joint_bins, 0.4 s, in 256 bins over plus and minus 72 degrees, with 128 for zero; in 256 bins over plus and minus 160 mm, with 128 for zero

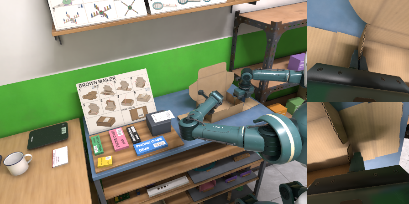R joints 90 6 -92 63 88 -87 48, 551 -6 809, 4 -1 -100, 15 -99 2, 0. L joints 77 50 -84 104 -130 73 -113, 569 245 799, 55 9 -83, 16 -99 0, 2. Torso joints 252. Base. Camera -456 748 1630, 82 -17 -54, -26 -96 -8

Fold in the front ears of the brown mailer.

126 109 131 107 132 119 127 1 128 128 128 128 128 128 128 0 128 128 128 128
